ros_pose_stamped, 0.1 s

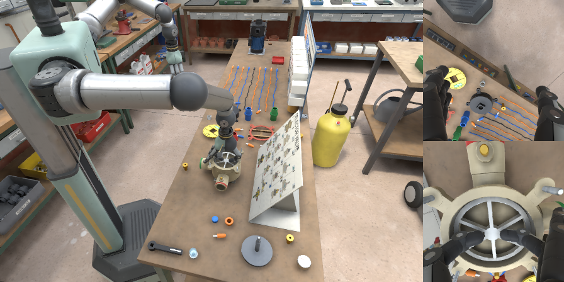R 554 -193 90, -1 1 -100, -86 51 1, 21, tips 0 -23 129, 23 90 139, 0 16 131, -23 81 143. L 453 304 286, 0 0 -100, 0 100 0, 126, tips 0 76 145, 23 -74 147, 0 -74 147, -23 -74 147. Base. Camera 312 -901 857, 19 73 -65, 96 -29 -5
right_pose: {position: {x: 0.5537, y: -0.1934, z: 0.0900}, orientation: {x: 0.494, y: -0.869, z: -0.005, w: 0.001}}
right_gripper: {position: 0.0212}
right_thumb: {thumb_x: 0.0000, thumb_y: -0.0225, thumb_z: 0.1293}
right_index: {index_x: 0.0230, index_y: 0.0902, index_z: 0.1393}
right_middle: {middle_x: 0.0000, middle_y: 0.0164, middle_z: 0.1308}
right_ring: {ring_x: -0.0230, ring_y: 0.0814, ring_z: 0.1434}
left_pose: {position: {x: 0.4534, y: 0.3036, z: 0.2862}, orientation: {x: -0.002, y: 1.000, z: 0.002, w: 0.000}}
left_gripper: {position: 0.1261}
left_thumb: {thumb_x: 0.0000, thumb_y: 0.0757, thumb_z: 0.1449}
left_index: {index_x: 0.0230, index_y: -0.0741, index_z: 0.1465}
left_middle: {middle_x: 0.0000, middle_y: -0.0741, middle_z: 0.1465}
left_ring: {ring_x: -0.0230, ring_y: -0.0741, ring_z: 0.1465}
base: {forward: 0.0000, left: 0.0000, turn_left: 0.000}

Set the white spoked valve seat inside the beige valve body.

right_pose: {position: {x: 0.5540, y: -0.1931, z: 0.0841}, orientation: {x: 0.494, y: -0.870, z: -0.005, w: 0.001}}
right_gripper: {position: 0.0065}
right_thumb: {thumb_x: 0.0000, thumb_y: -0.0190, thumb_z: 0.1278}
right_index: {index_x: 0.0230, index_y: 0.0892, index_z: 0.1392}
right_middle: {middle_x: 0.0000, middle_y: 0.0119, middle_z: 0.1288}
right_ring: {ring_x: -0.0230, ring_y: 0.0796, ring_z: 0.1440}
left_pose: {position: {x: 0.4536, y: 0.3035, z: 0.2861}, orientation: {x: -0.002, y: 1.000, z: 0.002, w: 0.000}}
